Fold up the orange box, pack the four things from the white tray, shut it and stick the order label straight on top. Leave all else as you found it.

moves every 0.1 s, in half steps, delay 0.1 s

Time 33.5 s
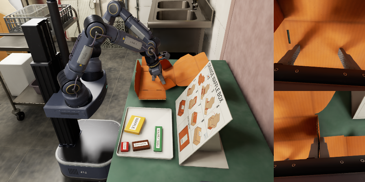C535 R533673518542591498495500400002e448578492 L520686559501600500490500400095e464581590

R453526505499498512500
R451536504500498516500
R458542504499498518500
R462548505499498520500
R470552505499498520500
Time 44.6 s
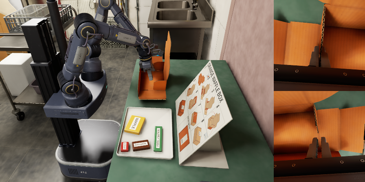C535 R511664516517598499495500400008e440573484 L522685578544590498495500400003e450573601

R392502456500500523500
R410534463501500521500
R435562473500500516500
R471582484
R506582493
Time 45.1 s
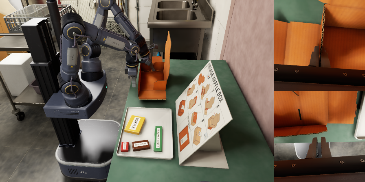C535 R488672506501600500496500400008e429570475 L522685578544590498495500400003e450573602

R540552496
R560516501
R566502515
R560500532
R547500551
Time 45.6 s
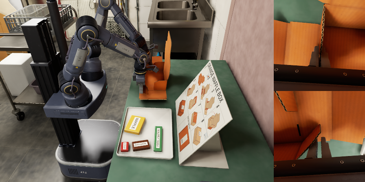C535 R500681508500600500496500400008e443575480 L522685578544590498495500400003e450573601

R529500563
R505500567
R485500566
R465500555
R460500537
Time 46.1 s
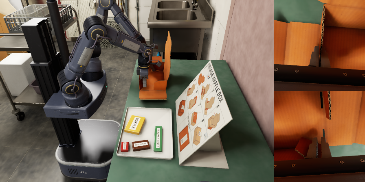C535 R503681524500600500496500400008e449578489 L522685578544590498495500400003e450573601

R472500520
R495498503
R521488481
R540474458
R534464441
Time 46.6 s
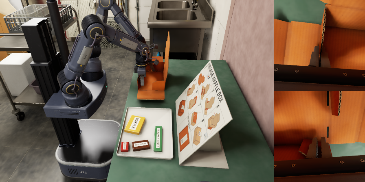C535 R502679525500600500496500400008e447577490 L522685578544590497494499400003e450573602

R518458428500500498500
R512456414500500484500
R515460401498500468500
R521470392497500464500
R527482385497500464500
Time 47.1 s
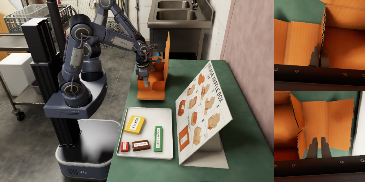C535 R507668502516599499496500400008e437573478 L522685578544590497494499400003e450573602

R532494384498500467500
R535500387500500469500
R533502395499500473500
R526500414498502477500
R514500454
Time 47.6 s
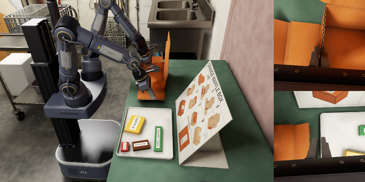C535 R516667471544590498496500400008e425571467 L522685578544590497494499400003e450573602

R505500487499500496500
hold
R500500502
hold
hold
R501500504
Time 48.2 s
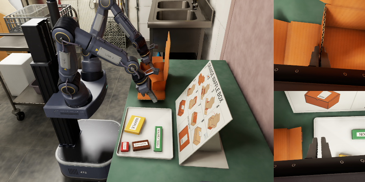C535 R517667468547588498495500400008e424572465 L522685577544590497494499400003e450573602

hold
hold
R500508502500500502540
R495538497500502502540
R491568496500504500540
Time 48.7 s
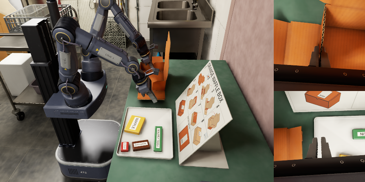C535 R517669468547588498495500400008e425572465 L522685577544590497494499400003e450573602

R491568510500504500540
R495544528500502500540
R499514543500500500538
R503490554
R504476565
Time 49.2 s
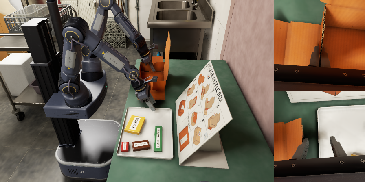C535 R515680473547588496492500400058e433573470 L522685578544590497494499400003e450573602

R503476579
R502472573
R503460561
R504448559
R504450565
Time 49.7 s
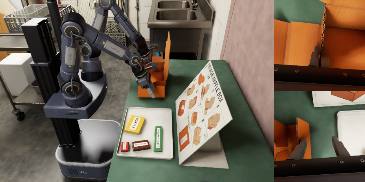C535 R516671489546589497493500400062e429570476 L522685578544590497494499400003e450573602

R504460571
R506470574
R506484572
R507498570
R506512564
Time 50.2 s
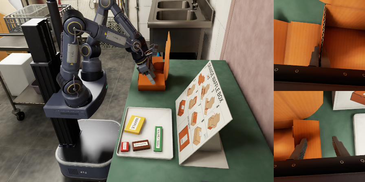C535 R517661509546588497493500400062e428569483 L522685578544590497494499400003e450573602

R504526550
R503538536
R502550523500500500500
R501556511
R500558500
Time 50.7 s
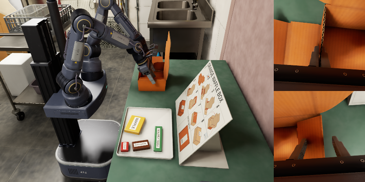C535 R518670520547588497493500400062e435570493 L522685578544590497494499400003e450573602

R499556489
R498550483
R499530487
hold
hold
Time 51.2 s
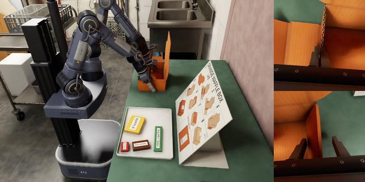C535 R518681518547588497493501400062e440573499 L522685578544590497494499400003e450573602

hold
R500502498498500500460
R500502498498500500460
R500502498498500501460
R501500496500500502460
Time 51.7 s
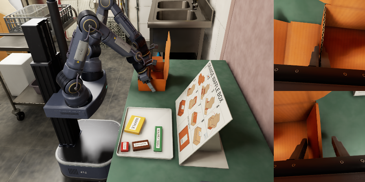C535 R518682518547588497493501400053e440573499 L522685578544590497494499400003e450573602

R501498490498502501462
R499498487498502500500
hold
hold
hold
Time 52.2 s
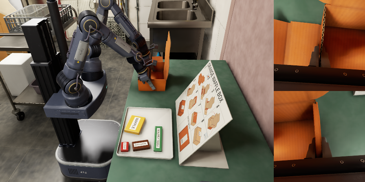C535 R518682518547588497493501400010e441573499 L522685577544590497494499400003e450573602

R501500496
R501506496
R501510496500502500500
R501518494
R501526494
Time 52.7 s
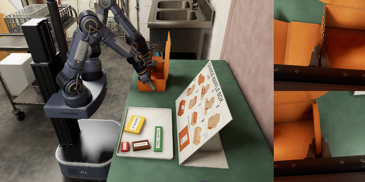C535 R518682518547588497492500400009e441574500 L522685577544590497494499400003e451573602

R499534496
R499538496
R499542496
R501540496
hold
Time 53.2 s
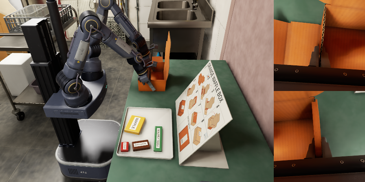C535 R518684518546589497493500400010e442574500 L522685577544590497494499400003e451573601

R503536495
hold
R503534495 L500518506500498500540
R503524495 L500486506500498498540
R503514495 L500446506501500496540
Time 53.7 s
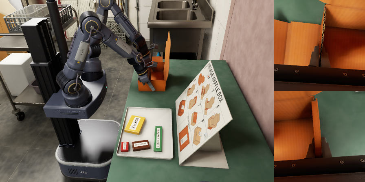C535 R518684518545589497493501400009e443575499 L522685577544590497494499400002e451574602

R503512495 L504404516500504494540
L501394529500504494540
L504434565500502498530
L510476599
L511502618
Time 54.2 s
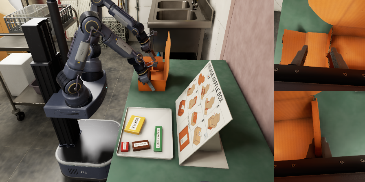C535 R518684518545589497493501400009e442574498 L523666586547588496492500400057e436570613

L510504622
L510504622
L511510620
L506538597
L505568569
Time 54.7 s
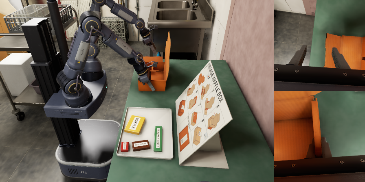C535 R518684518545589497493501400009e442574498 L527667619547588496492499400063e434572621

L502568523
L498548483
L494518457
L493490445
L492476434
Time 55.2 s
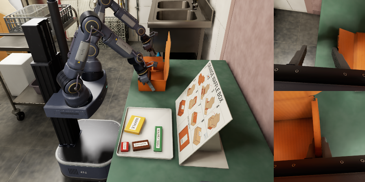C535 R518684517545589497492500400009e442574498 L527680623547588497493500400061e442576623

L491476421500502502500
R504512499500500494500 L490470425
L492460436
L494450441
L494450434
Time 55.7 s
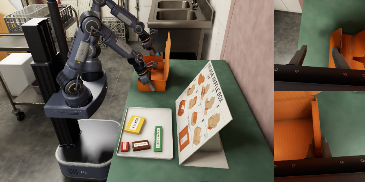C535 R518684517545589497493500400009e442574498 L526670607547588496492499400062e436571617

L493458430
L494468428
L494482426
L495496431
L494510436
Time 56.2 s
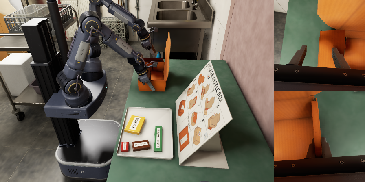C535 R518684517545589497493500400009e442574498 L524661587547588496492500400062e433569613

L495524445
L496538460
R504512499 L496548474
L497554489
L498556500
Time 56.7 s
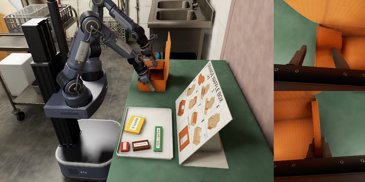C535 R518684517545589497493500400009e442574498 L523669576547588496492500400063e439570606

L498556508
L500550515
L499532512
L499510506
hold
